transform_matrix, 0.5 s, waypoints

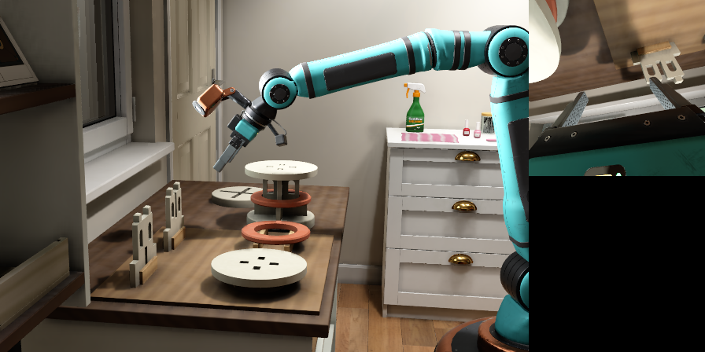R 776 351 187, 56 16 -81, -28 96 -1, 110. Camera -46 1871 515, 42 -89 -21, -90 -43 1
matrix: -0.777 -0.284 0.562 0.776 -0.235 0.959 0.160 0.351 -0.585 -0.008 -0.811 0.187; gripper: 0.110

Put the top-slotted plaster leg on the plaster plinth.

matrix: -0.757 -0.288 0.586 0.804 -0.233 0.957 0.170 0.488 -0.610 -0.007 -0.792 0.161
